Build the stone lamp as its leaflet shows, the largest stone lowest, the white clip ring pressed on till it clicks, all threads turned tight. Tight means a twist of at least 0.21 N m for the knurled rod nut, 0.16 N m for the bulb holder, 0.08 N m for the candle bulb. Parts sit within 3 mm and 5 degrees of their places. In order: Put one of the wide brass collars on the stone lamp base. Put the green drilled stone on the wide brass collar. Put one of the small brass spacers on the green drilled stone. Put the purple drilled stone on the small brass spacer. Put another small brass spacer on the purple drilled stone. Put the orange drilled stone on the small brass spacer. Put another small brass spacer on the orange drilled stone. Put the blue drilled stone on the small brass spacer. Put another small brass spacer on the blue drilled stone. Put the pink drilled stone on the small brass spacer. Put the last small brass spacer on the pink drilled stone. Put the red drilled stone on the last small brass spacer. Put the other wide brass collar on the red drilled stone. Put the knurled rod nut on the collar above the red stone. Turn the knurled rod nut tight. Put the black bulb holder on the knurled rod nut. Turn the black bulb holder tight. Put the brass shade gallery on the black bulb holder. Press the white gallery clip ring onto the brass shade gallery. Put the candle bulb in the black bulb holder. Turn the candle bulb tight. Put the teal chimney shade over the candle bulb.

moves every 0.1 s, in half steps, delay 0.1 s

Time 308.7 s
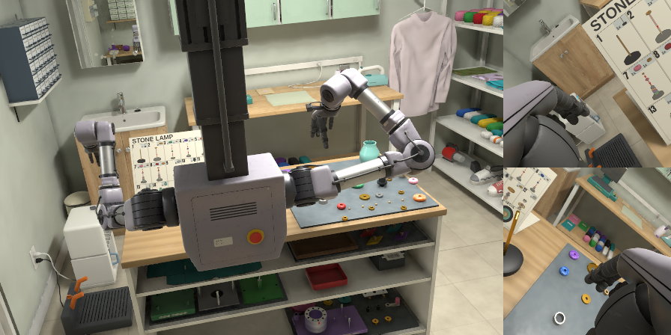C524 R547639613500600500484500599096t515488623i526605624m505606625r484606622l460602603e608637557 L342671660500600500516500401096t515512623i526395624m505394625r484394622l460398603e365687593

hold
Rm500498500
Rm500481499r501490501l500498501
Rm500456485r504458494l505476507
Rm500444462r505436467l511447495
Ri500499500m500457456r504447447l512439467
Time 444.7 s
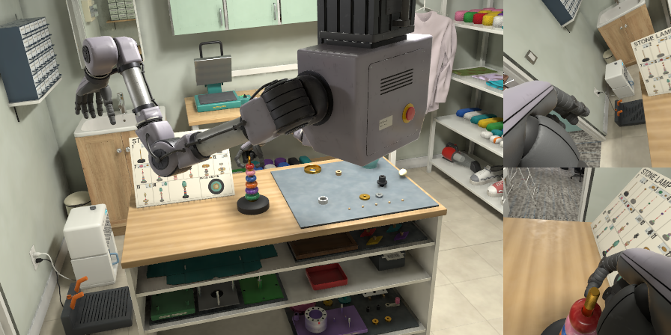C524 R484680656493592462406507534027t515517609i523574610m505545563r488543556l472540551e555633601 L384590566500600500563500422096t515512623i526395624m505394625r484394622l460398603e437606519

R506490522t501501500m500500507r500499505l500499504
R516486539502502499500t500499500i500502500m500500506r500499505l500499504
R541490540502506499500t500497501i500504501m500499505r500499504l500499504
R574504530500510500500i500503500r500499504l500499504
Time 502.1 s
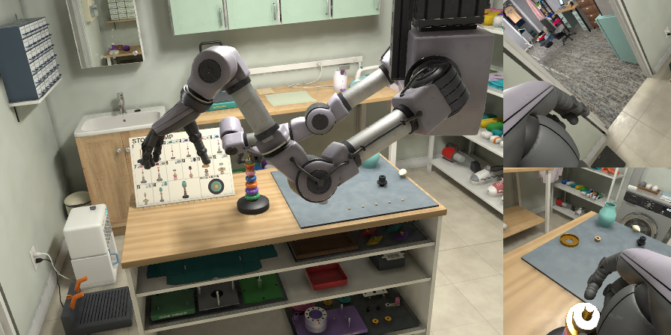C524 R484673656480593532590504543022t515521608i523572610m505543571r489540562l473537557e546618608 L450590473500600500598500480096t515512623i526395624m505394625r484394622l460398603e520606471

R507498501500428500500r500500503
R504500505501408502500m500500501
R504502509501390502500m500500501
R503500512503382501500
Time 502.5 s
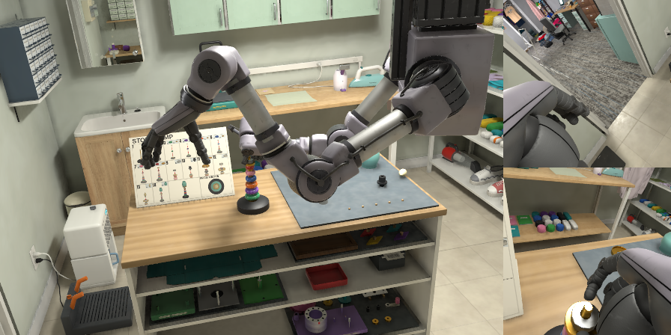C524 R484673655466593514550505586020t515522608i523571610m505543574r489540566l473537559e562637603 L450590473500600500598500480096t515512623i526395624m505394625r484394622l460398603e520606471

R499498512503378501500
R497498508501380502500
R496498506499380503500
R494498507499380503500
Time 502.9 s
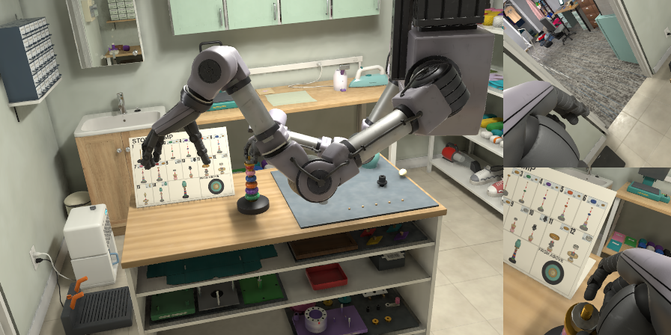C524 R484673656468593483464505593020t515522608i523571610m505543574r489540566l473537559e581649610 L450590473500600500598500480096t515512623i526395624m505394625r484394622l460398603e520606471

R492498506499380503500
R491496504498378501500
R492496502498380501500
R492496502498380501500
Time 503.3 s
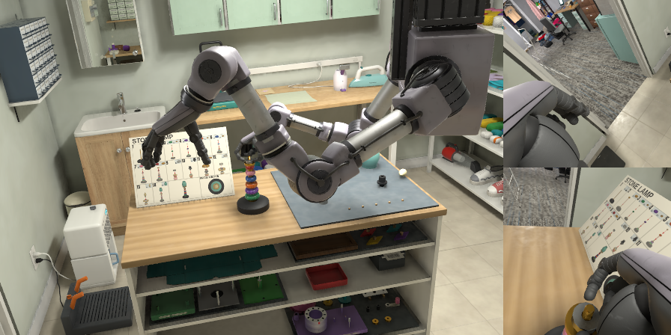C524 R484674656493593464405505531020t515522608i523571610m505543574r489540566l473537559e585646633 L450590473500600500598500480096t515512623i526395624m505394625r484394622l460398603e520606471

R493496499498392501500
R493494499496416502500
R497496499498446501500
R499498498499460498500
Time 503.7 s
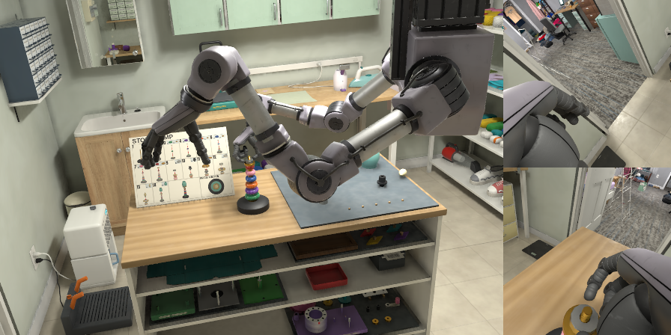C524 R483673656517593467407504463020t515522608i523571610m505543574r489540566l473537559e568630643 L450590473500600500598500480096t515512623i526395624m505394625r484394622l460398603e520606471

R498500496499464498500
R497498499500462500500
R497500499500464500500
R496498497500472500500t500503500i500497500
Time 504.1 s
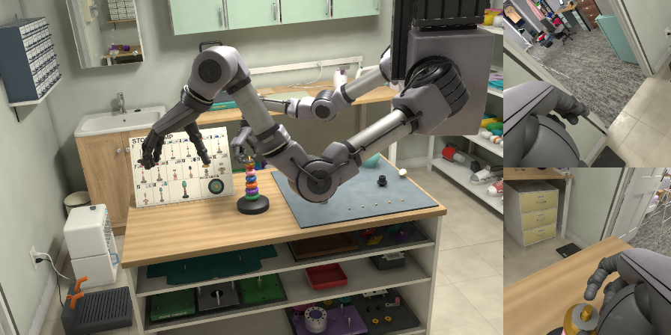C524 R483673656526593473421504439020t515522608i523571610m505543574r489540566l473537559e557619643 L450590473500600500598500480096t515512623i526395624m505394625r484394622l460398603e520606471

R499498498500486500500t500505500i500495500
Rt500504500
Rt500498500i499495500
Ri499495500
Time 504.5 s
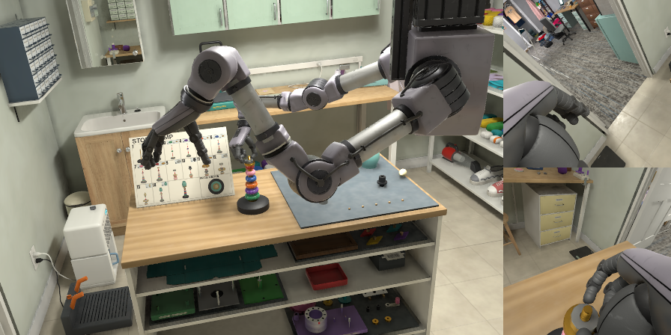C524 R483673656528593475427504432015t515525608i523566610m505543574r489540566l473537559e549607643 L450590473500600500598500480096t515512623i526395624m505394625r484394622l460398603e520606471

R499500498i499495500
Ri499495500
Rt501508498i500494497m500500499r500500499l500500499
Rt501514496i499489493m500500497r500500497l500500497
